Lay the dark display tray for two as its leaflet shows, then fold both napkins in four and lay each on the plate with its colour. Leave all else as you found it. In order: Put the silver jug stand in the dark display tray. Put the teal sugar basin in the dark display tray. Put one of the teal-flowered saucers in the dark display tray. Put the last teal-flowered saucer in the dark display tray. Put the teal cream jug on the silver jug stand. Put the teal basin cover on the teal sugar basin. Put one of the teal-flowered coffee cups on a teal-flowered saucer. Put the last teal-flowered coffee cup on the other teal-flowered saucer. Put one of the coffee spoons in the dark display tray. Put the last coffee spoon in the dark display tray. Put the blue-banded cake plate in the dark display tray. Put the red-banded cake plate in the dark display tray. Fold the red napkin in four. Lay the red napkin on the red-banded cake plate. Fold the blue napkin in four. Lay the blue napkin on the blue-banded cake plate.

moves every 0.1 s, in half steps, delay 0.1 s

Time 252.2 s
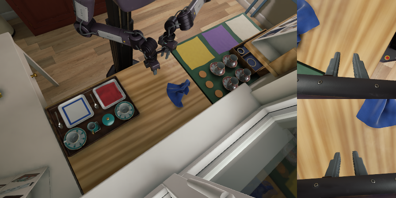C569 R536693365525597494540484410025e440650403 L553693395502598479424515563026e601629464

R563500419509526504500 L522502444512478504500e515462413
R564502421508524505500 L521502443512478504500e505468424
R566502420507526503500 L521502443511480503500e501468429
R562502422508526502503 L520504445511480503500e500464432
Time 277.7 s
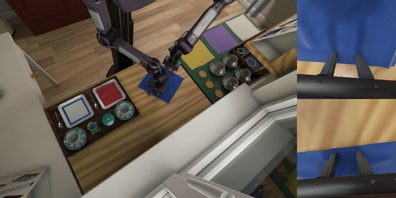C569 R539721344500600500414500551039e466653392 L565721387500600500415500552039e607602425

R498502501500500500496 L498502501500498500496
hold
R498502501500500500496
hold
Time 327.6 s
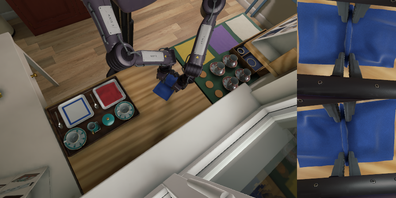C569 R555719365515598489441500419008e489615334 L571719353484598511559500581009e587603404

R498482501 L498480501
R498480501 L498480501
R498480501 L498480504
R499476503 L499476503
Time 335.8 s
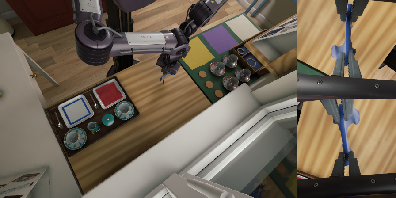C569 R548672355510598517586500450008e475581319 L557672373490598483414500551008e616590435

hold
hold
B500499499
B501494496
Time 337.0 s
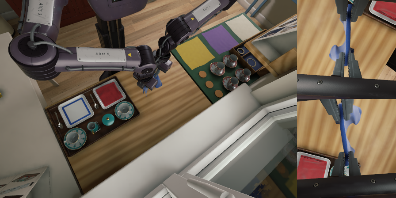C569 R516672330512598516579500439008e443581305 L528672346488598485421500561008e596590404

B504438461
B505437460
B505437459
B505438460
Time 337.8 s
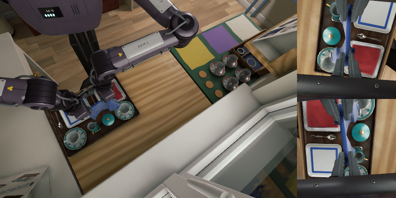C569 R447672295516598513563500422008e371581287 L462672308485598488437500578008e542590348

R504498502 L505500504 B503460474
B503466479
B503474484
B502483489
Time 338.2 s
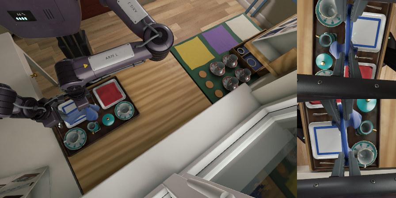C569 R424672287516598511557500418008e345581285 L440672299484598489444500583008e521590332

B501492495
hold
hold
hold
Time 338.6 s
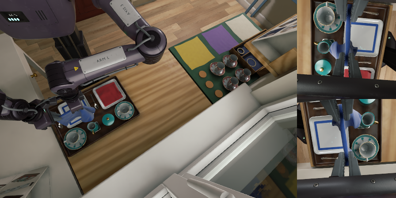C569 R420672286516598511556500417008e339581284 L436672297484598489445500583008e516590329

hold
hold
hold
hold
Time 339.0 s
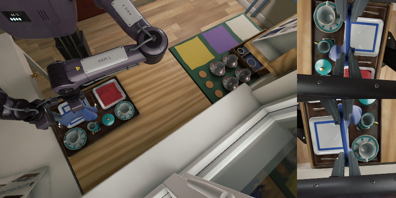C569 R420672286516598511556500417008e339581284 L436672297483598489445500583008e516590328

hold
R502498503
hold
hold
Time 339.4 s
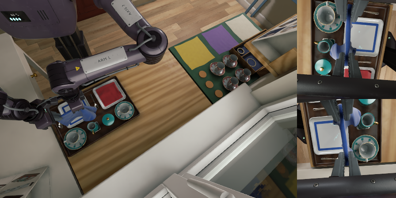C569 R420672286516598511556500417008e339581284 L437672297483598489445500583008e516590328

hold
hold
hold
hold
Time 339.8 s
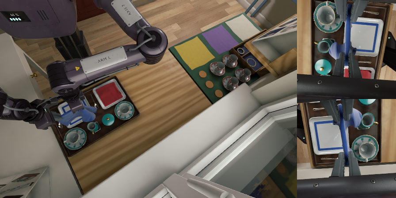C569 R420672286516598511556500417008e339581284 L437672297484598489445500583008e516590328

hold
hold
hold
hold
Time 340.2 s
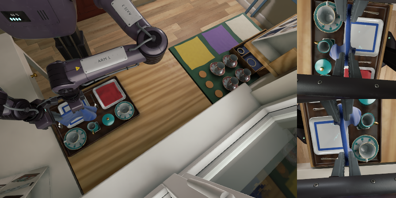C569 R420672286516598511556500417008e339581284 L437672297484598489445500583008e516590328

hold
hold
hold
hold
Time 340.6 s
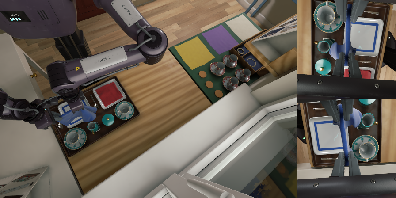C569 R420672286516598511556500417008e339581284 L437672297484598489445500583008e516590328

hold
hold
hold
hold
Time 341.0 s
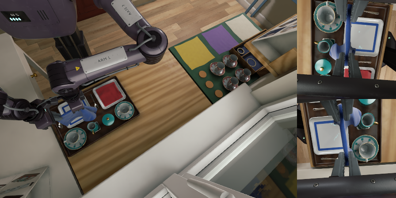C569 R420672286516598511556500417008e339581284 L437672297484598489445500583008e516590328

hold
hold
hold
hold
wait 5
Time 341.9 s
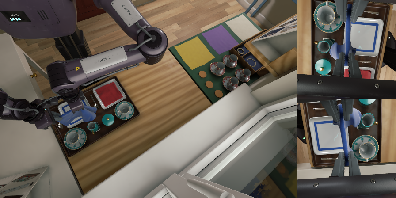C569 R420672286516598511556500417008e339581284 L437672297484598489445500583008e516590328

hold
hold
R498488501 L499488503
R498476501 L499476503e499474494
R499466503 L499466503e500460493
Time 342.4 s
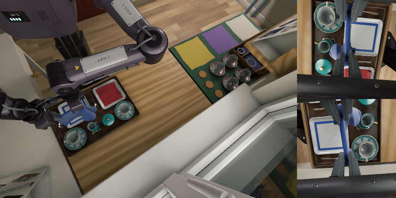C569 R420670285516598511556500417008e339581284 L437670297483598489445500583008e516589328

R498462504 L499462503e502466496
R498460501 L501460502e504474500
R499460503 L499460503e501466497
R499458503e498468501 L499460503e500456496
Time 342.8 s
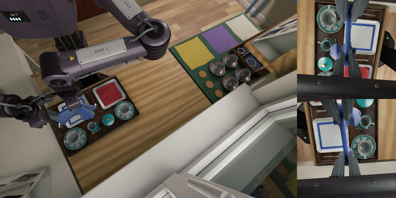C569 R420662286516598511556500417008e338577285 L436662297483598489445500583008e516582328

R498460501e501460502 L501460502e499462498
R498466501e501468502 L499464503e501472502
R499472503 L500472504e501474502
L501486502
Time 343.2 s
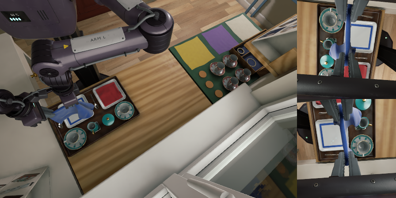C569 R420654286516598511556500417008e337570285 L437654297483598489445500583008e516574327

R498494501 L501494502
hold
hold
hold
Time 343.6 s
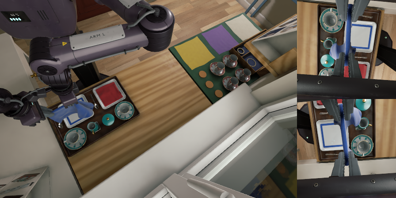C569 R420653286516598511556500417008e337569285 L437653297483598489445500583008e516572328

hold
hold
B500504503
B499511507
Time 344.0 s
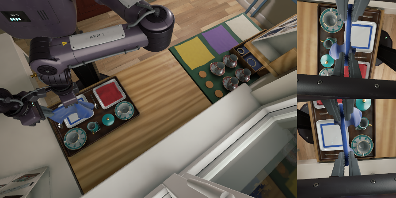C569 R420653286516598511556500417008e337569285 L437653297483598489445500583008e516572328

B497520512
B496528518
B495536524
B494543528
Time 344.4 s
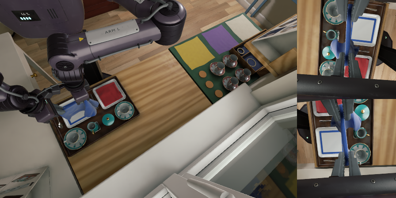C569 R433653290516598512560500420008e349569286 L449653302484598489441500581008e526572335

B493548531
B493553534
B492557537
B491559539
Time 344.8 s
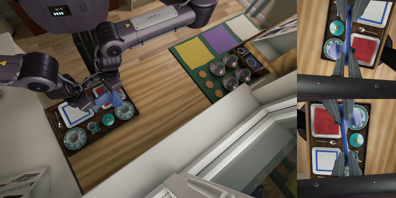C569 R464653301515598513567500426008e378569288 L478653315485598487433500574008e550572354

R502498503 B490561541
B491562541
B491562541
B491561539
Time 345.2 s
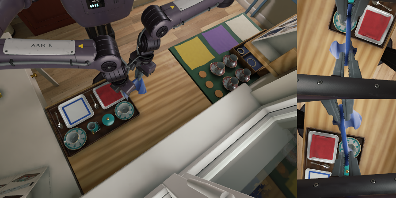C569 R499653320513598515576500435008e415569296 L512653335487598485425500566008e578572382

B491558537
B492553535
B493548532
L493498500 B494542528
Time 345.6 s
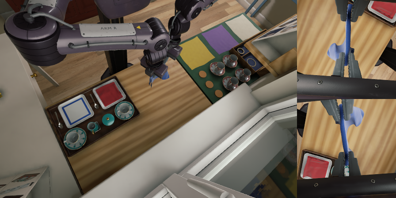C569 R530653341511598516583500444008e449569308 L541653358488598484418500557008e601572412

B495535523
B497528518
B498520513
B499512508
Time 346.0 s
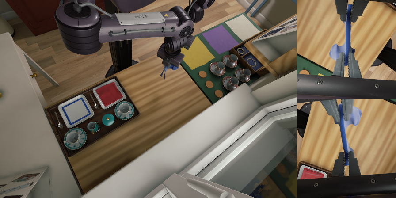C569 R546653354510598517586500449008e470569317 L556653372489598483414500551008e613572431

hold
hold
B500500500
hold
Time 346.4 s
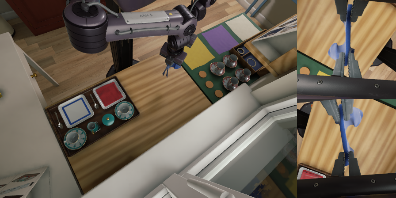C569 R548653355510598517587500450008e474569319 L557653373490598483414500550008e616572435

hold
hold
hold
hold
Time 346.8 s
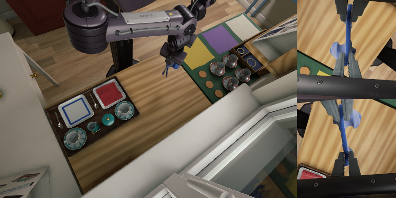C569 R548653356509598517587500450008e474569319 L558653374490598483414500550007e616572436

hold
hold
hold
hold
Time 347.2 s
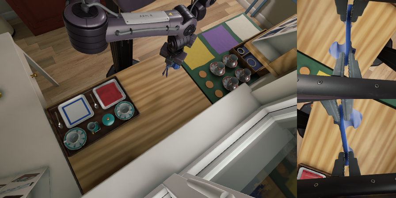C569 R548653356510598517587500450008e474569319 L558653373490598483414500550007e616572436

hold
hold
hold
hold
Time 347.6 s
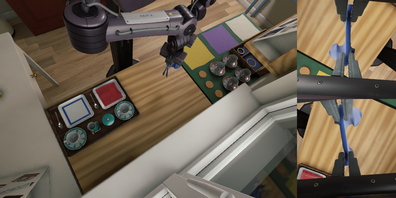C569 R548653356510598517587500450008e474569319 L558653373490598483414500550008e616572436

hold
hold
hold
hold
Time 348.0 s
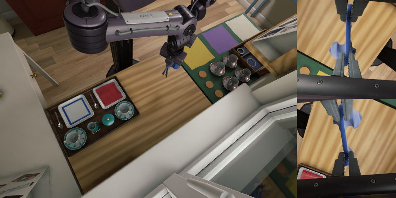C569 R548653356510598517587500450008e474569319 L558653373490598483414500550008e616572436

hold
hold
hold
hold
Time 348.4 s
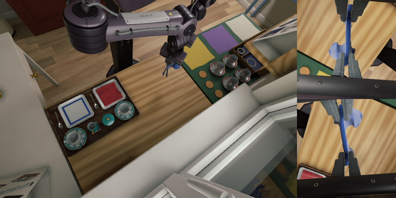C569 R548653356510598517587500450008e474569319 L558653373490598483414500550007e616572436

hold
hold
hold
hold
hold
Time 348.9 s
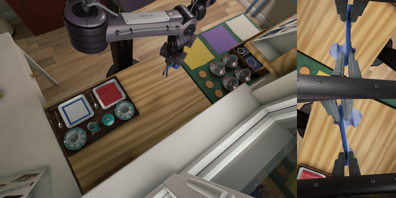C569 R548653356510598517587500450008e474569319 L558653373490598483414500550008e616572436

hold
hold
L498498501500500500518
hold
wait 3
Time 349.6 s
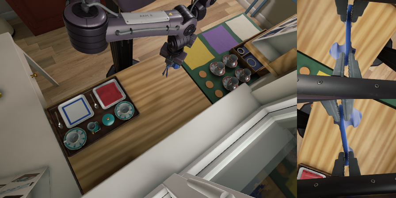C569 R548653356510598517587500450008e474569319 L558653373490598483414500550007e616572436

hold
hold
hold
hold
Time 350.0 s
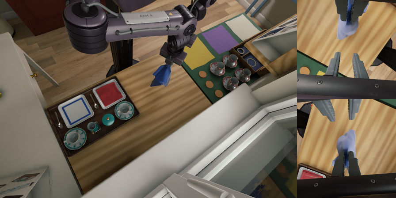C569 R548653356509598517587500450008e474569319 L558653373490598483414500550025e616572436

hold
hold
hold
hold
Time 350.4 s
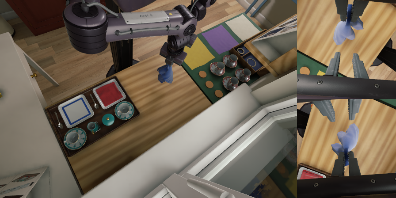C569 R548653356509598517587500450008e474569319 L558653373490598483414500550025e616572436

hold
hold
R498498501 L506498510497502502500
R498496501498500501500 L512494519495506503504
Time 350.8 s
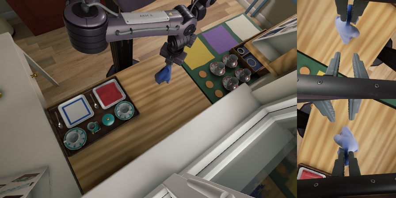C569 R548653356509598517587500450008e474569319 L558653373490598483414500550025e616572436

R498494501497500502500 L517492525493508504500
R497494502497500502500e507484503 L521492527491510505500
R496496500497500502500 L522496524490510506500
R497496499 L519500519490508506500
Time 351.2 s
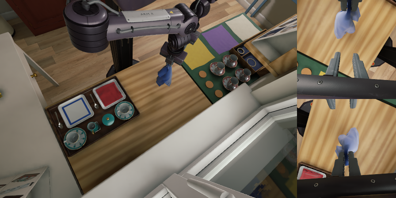C569 R548652355508598515587500450008e475567319 L562652378486597479417500555029e619573447

R497496499498500501500 L519504512491508508500
R496496498498500501500 L518508506489508509500
R494496499497500502500 L517510504487508510500
R496494500e508482505 L518510506487508510500
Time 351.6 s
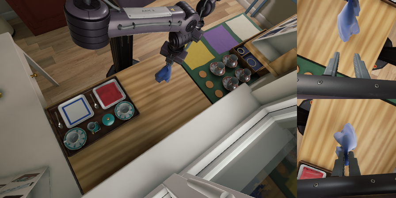C569 R548652355507599514587500450008e476566320 L566653380478594473420499561029e621576460

R496494500496500500500e506476506 L518510506489508509500
Re506480506 L518510506489508509500
R497496499498500501500 L515510505490508511500
R496494498498500501500 L517508504488508512500
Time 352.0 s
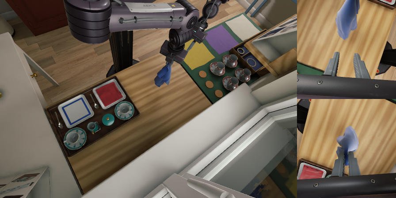C569 R547651355507599511587500450008e476561321 L571655381470589466424499566029e621579472

R496496498498500501500 L517510504487508510500
R494496499497500502500 L515510502489508509500
L513510502489508509500
L511510498489506509500
